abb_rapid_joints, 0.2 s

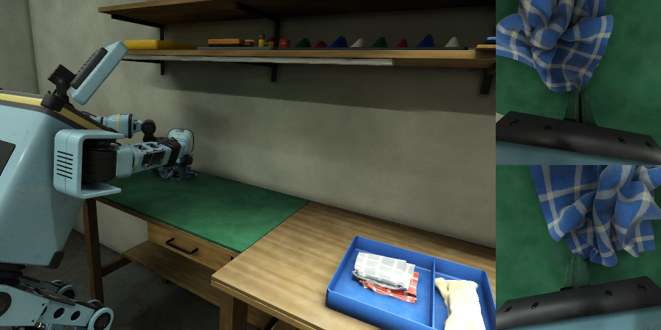R joints 115 -4 -74 31 73 -91 -61, 677 -40 14, 0 4 -100, 100 9 1, 0. L joints 125 20 -95 65 92 -83 -37, 652 136 43, 6 -2 -100, -99 -13 -6, 2. Torso joints 322. Base. Camera -477 -1053 513, 84 47 -27, 50 -86 5
T_ROB_R: MoveAbsJ [115.1,-4.5,-73.6,31.3,73.2,-90.7,-60.9], vmax, fine, tool0;
T_ROB_R: g_MoveTo 0.0;
T_ROB_L: MoveAbsJ [125.0,20.0,-95.2,65.3,92.3,-83.3,-37.1], vmax, fine, tool0;
T_ROB_L: g_MoveTo 2.3;
Set_torso [322.2];
Set_base [0.0,0.0,0.0];

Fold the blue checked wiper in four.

T_ROB_R: MoveAbsJ [113.6,-0.8,-73.5,39.2,73.1,-91.8,-57.0], vmax, fine, tool0;
T_ROB_L: MoveAbsJ [125.0,19.9,-95.2,65.2,92.3,-83.3,-37.2], vmax, fine, tool0;
T_ROB_L: g_MoveTo 1.7;
Set_base [0.0,-0.2,0.0];
